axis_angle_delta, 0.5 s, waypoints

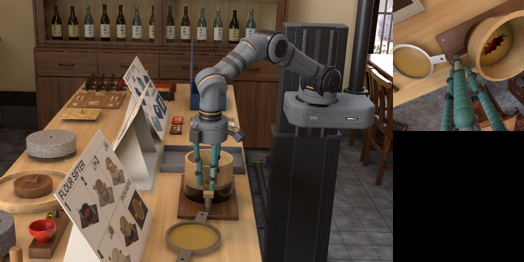R 511 -383 107, -5 1 -100, -94 -34 5, 35. Base. Camera 1997 -396 772, -95 -2 -32, -2 100 2

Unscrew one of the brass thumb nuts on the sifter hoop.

position: 0.0 0.0 -0.1; rotation: -0.05 0.00 -1.00 66.1
